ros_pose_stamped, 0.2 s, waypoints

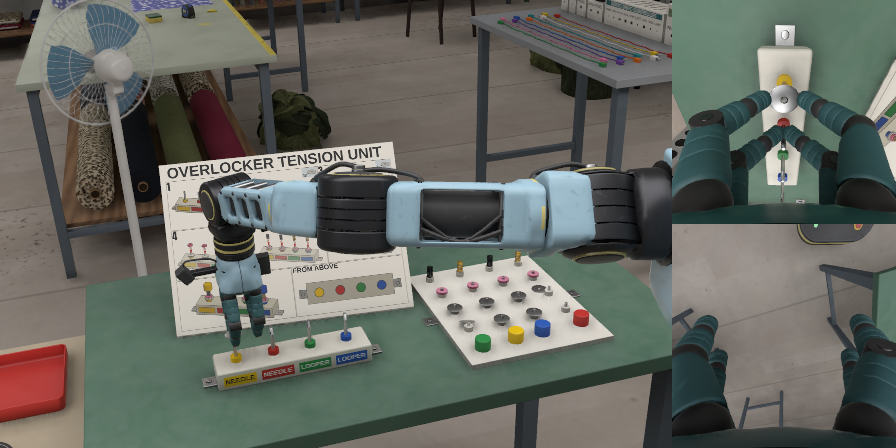R 361 -307 279, 0 0 -100, 0 100 0, 112, tips 19 -66 131, 19 66 131, -19 66 131, -19 -66 131. L 284 699 87, 0 0 -100, 96 29 0, 21, tips 19 19 131, 19 -19 131, -19 -6 130, -19 6 130. Base. Camera -801 492 770, 90 5 -42, 3 -100 -5
right_pose: {position: {x: 0.3606, y: -0.3067, z: 0.2793}, orientation: {x: 0.000, y: -1.000, z: 0.000, w: 0.001}}
right_gripper: {position: 0.1117}
right_thumb: {thumb_x: 0.0186, thumb_y: -0.0659, thumb_z: 0.1312}
right_index: {index_x: 0.0186, index_y: 0.0657, index_z: 0.1312}
right_middle: {middle_x: -0.0186, middle_y: 0.0657, middle_z: 0.1312}
right_ring: {ring_x: -0.0186, ring_y: -0.0657, ring_z: 0.1312}
left_pose: {position: {x: 0.2842, y: 0.6993, z: 0.0874}, orientation: {x: 0.594, y: 0.804, z: -0.001, w: 0.002}}
left_gripper: {position: 0.0209}
left_thumb: {thumb_x: 0.0186, thumb_y: 0.0186, thumb_z: 0.1311}
left_index: {index_x: 0.0186, index_y: -0.0185, index_z: 0.1312}
left_middle: {middle_x: -0.0186, middle_y: -0.0064, middle_z: 0.1302}
left_ring: {ring_x: -0.0186, ring_y: 0.0064, ring_z: 0.1303}
base: {forward: 0.0000, left: 0.0000, turn_left: 0.000}

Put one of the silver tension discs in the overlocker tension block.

right_pose: {position: {x: 0.3607, y: -0.3066, z: 0.2792}, orientation: {x: 0.000, y: -1.000, z: -0.001, w: 0.000}}
left_pose: {position: {x: 0.2845, y: 0.6993, z: 0.0695}, orientation: {x: 0.594, y: 0.804, z: -0.001, w: 0.002}}
left_gripper: {position: 0.0063}
left_thumb: {thumb_x: 0.0186, thumb_y: 0.0147, thumb_z: 0.1295}
left_index: {index_x: 0.0186, index_y: -0.0118, index_z: 0.1285}
left_middle: {middle_x: -0.0186, middle_y: -0.0025, middle_z: 0.1283}
left_ring: {ring_x: -0.0186, ring_y: 0.0028, ring_z: 0.1283}
base: {forward: -0.0001, left: 0.0001, turn_left: 0.000}
